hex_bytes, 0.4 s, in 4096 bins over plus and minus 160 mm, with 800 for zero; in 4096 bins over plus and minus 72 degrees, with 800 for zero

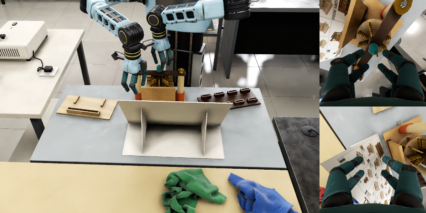R -104 693 925, 0 100 0, 45 0 89, 41, tips 18 -29 131, 19 29 131, -19 28 131, -19 -29 131. L 5 709 1113, 10 99 3, -46 2 89, 38, tips 19 29 131, 19 -26 131, -19 -16 130, -19 20 131. Base. Camera 1754, -1 65 76, 100 1 0

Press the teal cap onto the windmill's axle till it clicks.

8047FE801800800800A1780080080080080080080080080080080080055F6355FE7F785D7FF9287FB7AD8038008198008007E2802800815802800800800
